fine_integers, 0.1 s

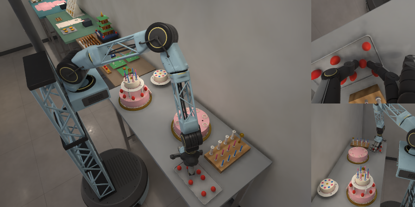R 392 -562 39, 2 4 -100, 42 91 4, 20, tips 0 -24 176, 30 118 163, 0 20 178, -30 118 163. Camera 21 -992 1075, 32 65 -69, 86 -50 -8
39184,-56186,3855,6699,30588,629,2013,0,-2374,17583,3034,11836,16250,0,1968,17800,-3034,11836,16250

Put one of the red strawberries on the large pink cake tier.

40144,-55527,6631,6037,30751,700,469,0,-1983,17462,3034,11843,16238,0,1437,17647,-3034,11843,16238
